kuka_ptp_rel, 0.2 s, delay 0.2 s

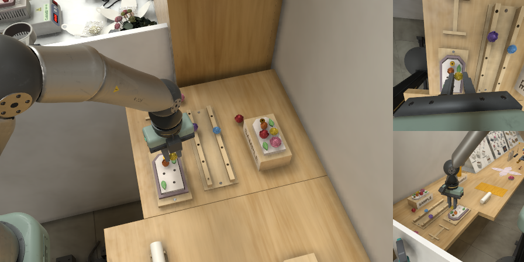R joints 88 33 23 114 -21 37 -61, 208 -434 872, 0 0 -100, 17 -99 0, 21. Torso joints 511. Camera -297 -404 1684, 56 -11 -82, -23 -97 -4

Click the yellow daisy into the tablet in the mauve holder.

PTP_REL {A1 0.23, A2 0.16, A3 -0.19, A4 0.30, A5 -0.16, A6 -0.48, A7 -0.19}
GRIP(10.1)
